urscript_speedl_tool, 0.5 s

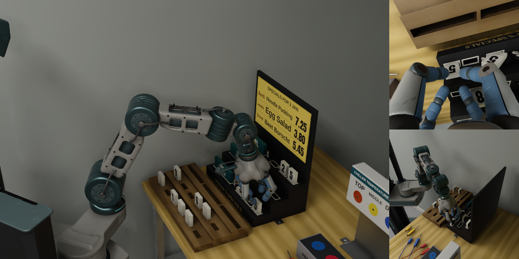R 199 1001 1360, 22 97 10, 54 -21 82, 35, tips 0 -27 157, 27 0 157, 0 27 157, -27 0 157. Base. Camera 1101, 0 49 87, 100 0 0

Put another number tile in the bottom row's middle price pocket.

speedl(in_tool([0.008, -0.002, -0.009, 0.03, 0.01, 1.62]), a=5)
rq_move(198)
set_thumb([0.000, -0.002, 0.000])
set_index([0.000, 0.000, 0.000])
set_middle([0.000, 0.000, 0.000])
set_ring([0.000, 0.000, 0.000])
set_base([0.000, 0.000, 0.000])
